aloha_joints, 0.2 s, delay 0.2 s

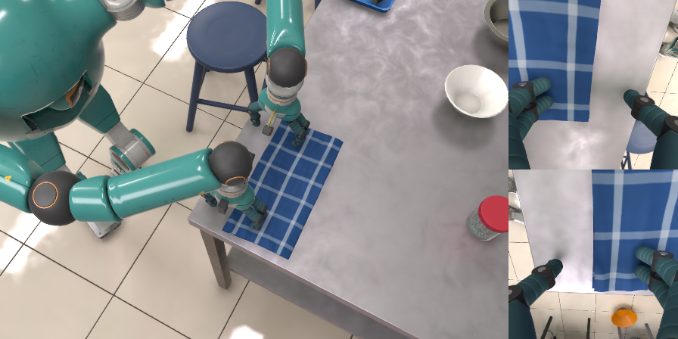R joints 126 12 -60 46 79 -102 38, 582 111 779, -3 -2 -100, 93 38 -3, 82, tips 0 -44 146, 12 55 145, -12 55 145. L joints 101 87 -56 106 -81 95 -114, 508 312 779, -5 -2 -100, -93 -37 6, 81, tips 0 44 146, 12 -55 145, -12 -55 145. Torso joints 261. Camera 852 -93 1723, -29 29 -91, 70 72 0
[1.766, 1.517, -0.978, 1.842, -1.409, 1.665, -1.985, 0.65, 0.000, 0.044, 0.146, 0.012, -0.055, 0.145, -0.012, -0.055, 0.145, 2.197, 0.218, -1.049, 0.811, 1.375, -1.781, 0.658, 0.65, 0.000, -0.044, 0.146, 0.012, 0.055, 0.145, -0.012, 0.055, 0.145, 0.261]

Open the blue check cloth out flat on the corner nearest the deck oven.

[1.766, 1.518, -0.978, 1.848, -1.416, 1.663, -1.980, 0.61, 0.000, 0.045, 0.145, 0.012, -0.045, 0.146, -0.012, -0.052, 0.146, 2.193, 0.223, -1.048, 0.828, 1.372, -1.776, 0.668, 0.57, 0.000, -0.045, 0.146, 0.012, 0.044, 0.147, -0.012, 0.044, 0.146, 0.261]
